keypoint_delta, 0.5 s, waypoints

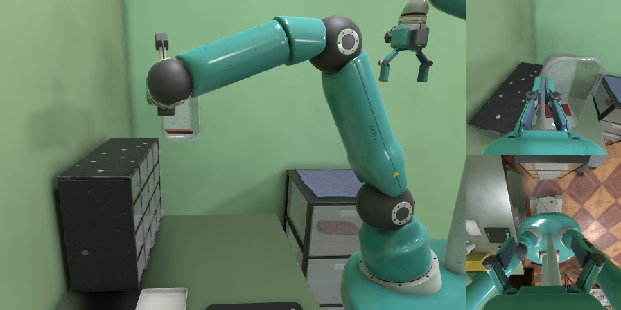R 447 31 867, 0 100 0, 99 0 12, 96. L -160 69 737, -27 19 95, 96 1 27, 5. Camera 540, 0 26 96, 100 -2 0

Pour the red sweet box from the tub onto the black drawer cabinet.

R500500501 L453437573478577466488572466
